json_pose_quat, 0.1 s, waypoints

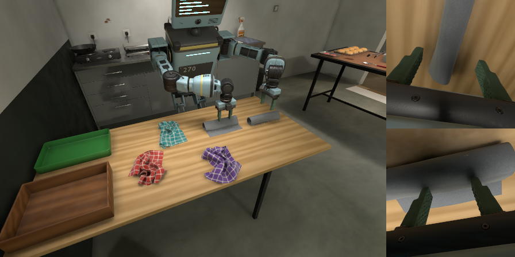R 543 12 61, 1 0 -100, 1 100 0, 60. L 585 278 113, -1 -1 -100, -100 0 1, 80. Base. Camera 1370 -480 681, -76 26 -59, 35 94 -4
{"right": {"position": [0.543, 0.012, 0.061], "rotation": [0.004, 0.003, 1.000, 0.000], "gripper": 0.060}, "left": {"position": [0.585, 0.278, 0.113], "rotation": [0.005, 0.707, -0.707, -0.001], "gripper": 0.080}, "base": [0.000, 0.000, 0.000]}

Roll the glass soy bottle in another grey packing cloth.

{"right": {"position": [0.546, 0.012, 0.060], "rotation": [0.003, 0.011, 1.000, -0.002]}, "left": {"rotation": [0.011, 0.707, -0.707, -0.005]}}
